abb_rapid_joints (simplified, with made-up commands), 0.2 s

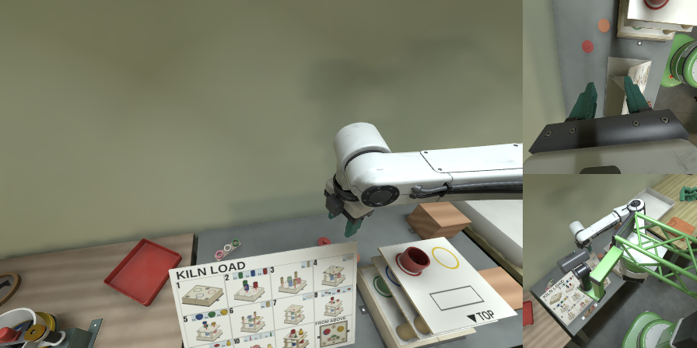R joints 68 91 -103 134 79 -89 -29, 723 -109 1080, -1 -16 -99, -99 -10 3, 48. Torso joints 560. Base. Camera 522 169 1488, 71 -23 -67, -31 -95 0
MoveAbsJ [67.8,91.0,-102.7,133.8,78.9,-89.0,-29.2], v10, fine, tool0;
g_MoveTo 48.1;
Set_torso [560.1];
Set_base [0.0,0.0,0.0];

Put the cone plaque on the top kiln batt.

MoveAbsJ [61.1,89.0,-100.7,128.8,81.0,-88.2,-30.7], v300, fine, tool0;
Set_torso [559.2];
